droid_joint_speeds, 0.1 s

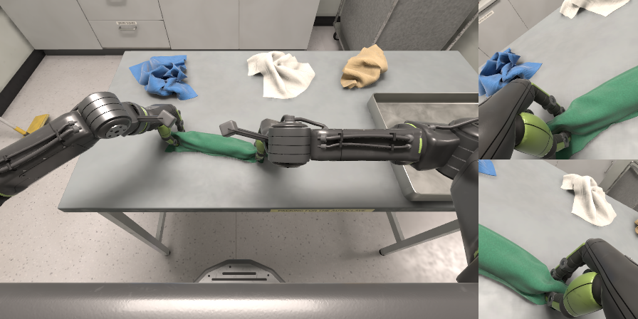R joints 67 33 -88 125 29 -91 105, 422 -52 836, 4 17 -98, 98 -19 1, 9, tips 15 32 125, 24 52 126, 6 59 125, -10 40 66, -21 39 60. L joints 42 52 -53 119 44 -66 50, 465 164 836, -2 -18 -98, -98 19 -1, 21, tips 15 -32 125, 24 -55 126, 7 -83 125, -10 -40 66, -21 -39 60. Torso joints 373. Base. Head 0 58. Camera 90 1 1328, 53 0 -85, 0 -100 0

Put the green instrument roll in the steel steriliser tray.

[0.00, 0.00, 0.00, 0.00, 0.00, 0.00, 0.00, 1.00, 0.000, 0.012, 0.001, 0.000, 0.000, 0.000, 0.000, -0.010, 0.004, 0.000, 0.000, 0.000, 0.000, 0.000, 0.000, 0.00, 0.00, 0.00, 0.00, 0.00, 0.00, 0.00, 0.84, 0.000, -0.010, 0.000, -0.001, 0.020, -0.003, 0.000, 0.000, 0.000, 0.000, 0.000, 0.000, 0.000, 0.000, 0.000, 0.000, 0.000, 0.000, 0.00, 0.00, 0.00]
